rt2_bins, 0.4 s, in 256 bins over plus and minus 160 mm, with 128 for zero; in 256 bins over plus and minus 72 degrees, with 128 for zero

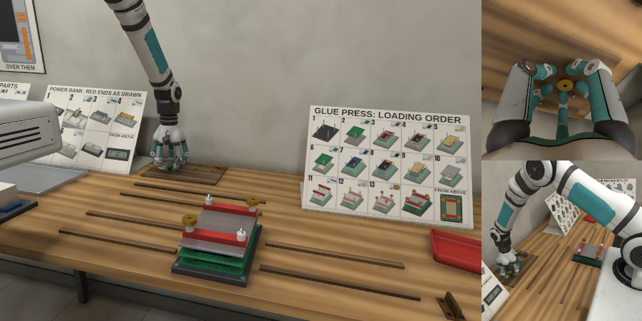R 640 -57 24, 0 0 -100, 55 83 0, 45, tips 0 -28 146, 26 -11 146, 22 25 147, -16 27 146, -27 -4 145. Base. Camera -199 -474 361, 93 19 -32, 21 -98 4

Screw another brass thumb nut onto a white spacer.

0 129 130 128 128 128 115 224 128 139 123 113 134 121 115 111 120 137 115 121 144 132 121 128 128 128
